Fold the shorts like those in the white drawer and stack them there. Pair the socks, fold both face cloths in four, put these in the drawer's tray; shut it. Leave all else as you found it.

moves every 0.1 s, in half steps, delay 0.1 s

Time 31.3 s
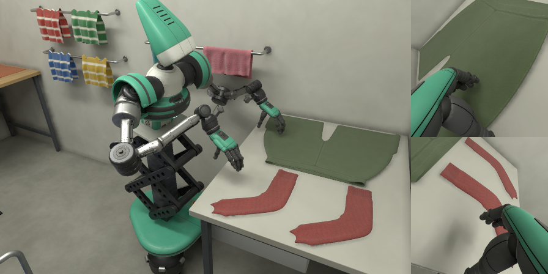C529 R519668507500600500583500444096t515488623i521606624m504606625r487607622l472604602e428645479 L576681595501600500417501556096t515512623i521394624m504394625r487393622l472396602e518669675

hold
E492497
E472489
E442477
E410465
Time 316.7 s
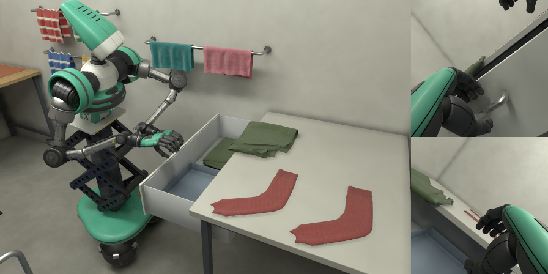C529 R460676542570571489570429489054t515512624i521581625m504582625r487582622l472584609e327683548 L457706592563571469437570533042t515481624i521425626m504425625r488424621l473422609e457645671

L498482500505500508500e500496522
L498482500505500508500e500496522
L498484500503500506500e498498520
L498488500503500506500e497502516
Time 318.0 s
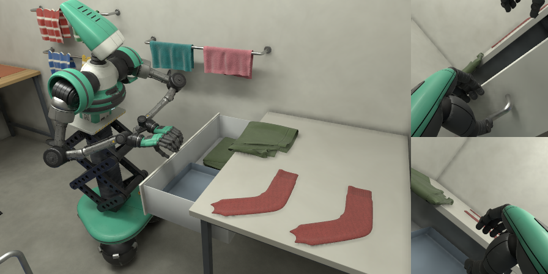C529 R460676542570571489570429489054t515512624i521581625m504582625r487582622l472584609e327683548 L457701592557577472431564535042t515482624i521425626m504425625r488424621l473422609e452651684

Le449550542
Le447546537
L498500498e443544533
Le440542529
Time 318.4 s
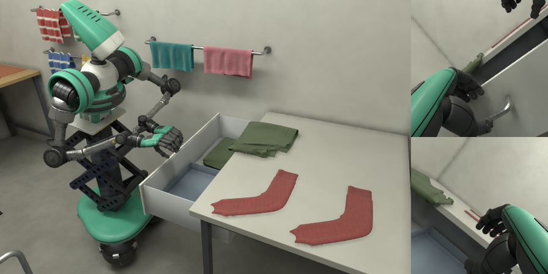C529 R460676542570571489570429489054t515512624i521581625m504582625r487582622l472584609e327683548 L457701592557577472431564535042t515482624i521425626m504425625r488424621l473422609e442662693

Le438542525
L500498500e436540522
L500498498e431538518
Le427536514
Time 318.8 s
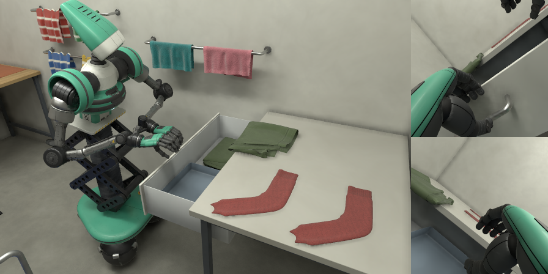C529 R460676542570571489570429489054t515512624i521581625m504582625r487582622l472584609e327683548 L457701592557577472431564535042t515482624i521425626m504425625r488424621l473422609e429670698

L498498498e425534510
Le420530505
L500498498498500500500e416528501
Le413526495
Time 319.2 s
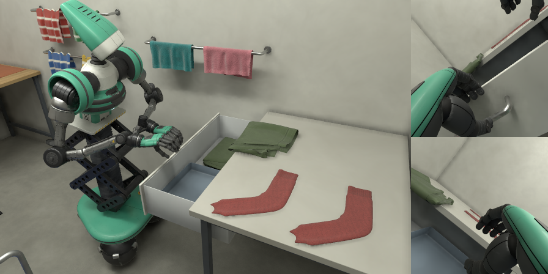C529 R460676542570571489570429489054t515512624i521581625m504582625r487582622l472584609e327683548 L457701592557577472431564535042t515482624i521425626m504425625r488424621l473422609e413678700

Le411524490
L500498498e406518482
Le404514476
Le428508480
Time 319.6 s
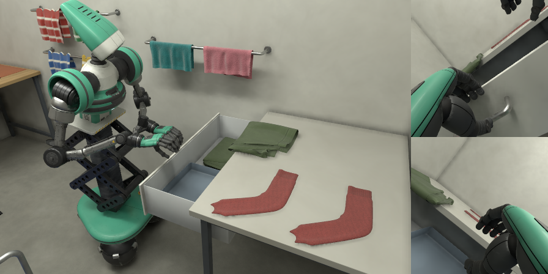C529 R460676542570571489570429489054t515512624i521581625m504582625r487582622l472584609e327683548 L457701592557577472431564535042t515482624i521425626m504425625r488424621l473422609e388683696

hold
L500498500
hold
hold
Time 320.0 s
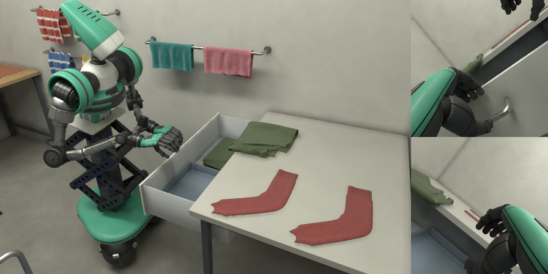C529 R460676542570571489570429489054t515512624i521581625m504582625r487582622l472584609e327683548 L457701592557577472431564535042t515482624i521425626m504425625r488424621l473422609e384684695

R508494505 L503480506498500498500
R521488512 L507458511
R534488519 L512444519498502496500
R540492527500498500500 L518438525497502494500
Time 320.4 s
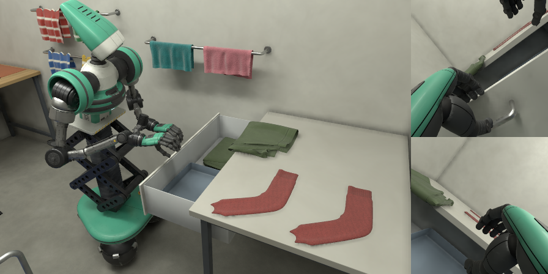C529 R462675543570571489570429489054t515512624i521581625m504582625r487582622l472584609e330684549 L457697593558576471432565534042t515482624i521425626m504425625r488424621l473422609e385683696

R541496529500496498500 L525442530498500496500
R541500531500496496500 L533450533498500496500
R541504533500494496500 L547458536
R541506533500494496500 L560462539498500498500
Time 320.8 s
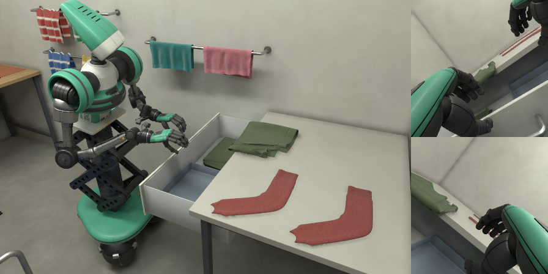C529 R472674550571570490569428490054t515512624i521581625m504582625r487582622l472584609e341687552 L464683600560574469435568534042t515482624i521425626m504425625r488424621l473422609e391680703

R543506532500494496500e537504509 L568468540e551480532
R543506532500496496500i500501500e538502503 L572474538500498498500e551476530
R541504533500496496500e538500497 L573480536500498496500e544476524
R541506531500496496500t500499500i500501500m500501500r500501500l500501500e538498495 L573488532498500496500t500502500i500498500m500498500r500498500l500498500e538478521
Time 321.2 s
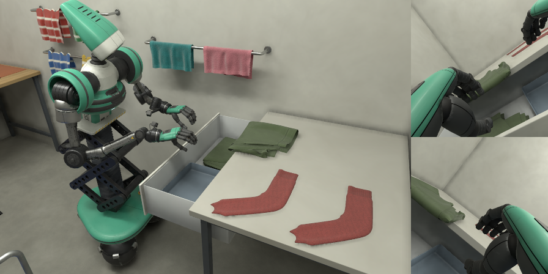C529 R481676557573568493567426493055t515512624i521582625m504582625r487582622l472584609e350688553 L479677608561573469435569533042t515482624i521425626m504425625r488424621l473422609e401675709

R543508528500498496500e538498497 L571496530498500496500e532482517
R543508528t500498500i500501500m500502500r500501500e540498503 L568500526497500494500t500503500m500498500r500498500e527486510
R543508528500500498500e539498507 L568504524497500494500i500498500m500498500r500498500l500498500
R542510526500500496500i500502500r501501500l501501500e539496507 L570504524497500494500t500502500m500498500r500498500
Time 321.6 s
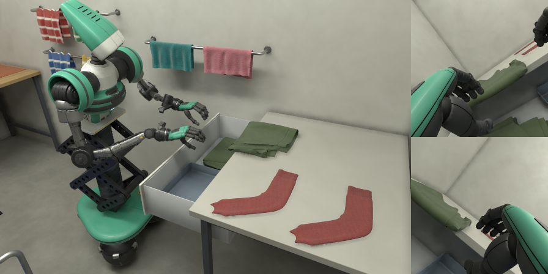C529 R490677563575566493566425494057t515511624i521583625m504583625r487583622l472585609e358687554 L494676614564570467438572532046t515484624i521423626m504423625r488422621l473420609e408672712

R543510528e539494509 L572504522497500494500t500503500i500497500m500497500r500497500l500497500
R542512526t500499500m500501500r500502500l500502500e539494511 L572506518497500494500
R542512526500498498500l500501500e539494511 L574508518498498496500t500503500i500497500m500497500r500497500l500497500
R542512526500498496500t500498500i500501500m500502500l500501500e539492513 L576510516498498496500
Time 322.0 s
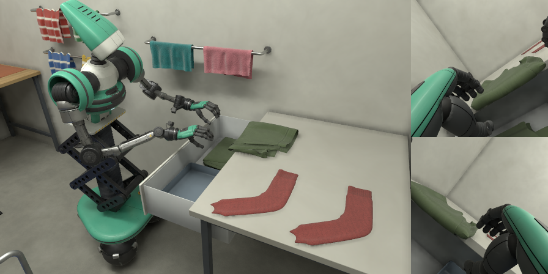C529 R499679568576565493565424494059t515510624i521584625m504584625r488584622l473587609e365686555 L508677618566567466440574531051t515486624i522420626m504420625r488419621l473417609e412671711

R544514526r500501500e538492525 L577514511497500494500t500503500i499497500m500497500r500497500l500497500
R544514524500500496500i500502500r500501500l500501500e537492537 L577518511497500494500l500499500
R542516524e537490535 L577522509497500494500t500504500i500497500m500497500r500497500l500499501
R542516522t500499500m500501500r500501500e536486527 L577524507497500494500t500502500l500499500
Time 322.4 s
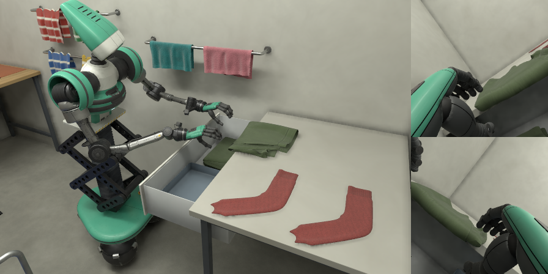C529 R510683573578563493563422495062t515508624i521586625m504585625r487586622l472588609e375684562 L527680622568564465443577529058t515490624i521417626m504417625r488416621l473414609e420673703

R536514519500500498500e534486517 L567524504497500494500t500503500i500497500m500497500r500497500l500498500
R525510516e525490508 L548520502
R513506509 L524510500m500499500
L508502499
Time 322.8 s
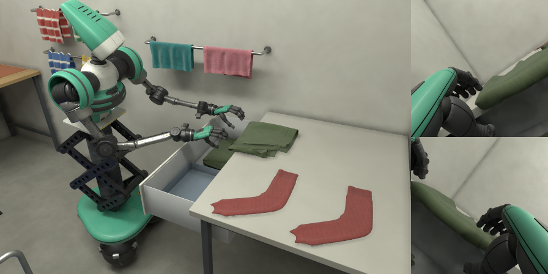C529 R516686577578562493562421495063t515508624i521586625m504586625r487586622l472589609e380682564 L539685622570562464445579528063t514492624i521414626m504414625r488413621l473412609e424674696

hold
L498500500
hold
hold
hold
